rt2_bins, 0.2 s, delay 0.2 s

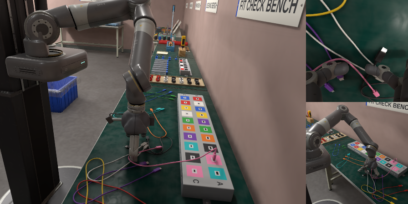R 484 -123 770, 0 -1 -100, -25 97 -1, 32, tips 0 -29 158, 30 117 164, 0 27 160, -30 119 162. Base. Camera 689 -799 1280, -20 90 -39, 97 24 6

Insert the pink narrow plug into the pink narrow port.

0 128 128 140 128 128 128 201 128 128 128 128 128 128 128 128 128 128 130 127 128 128 128
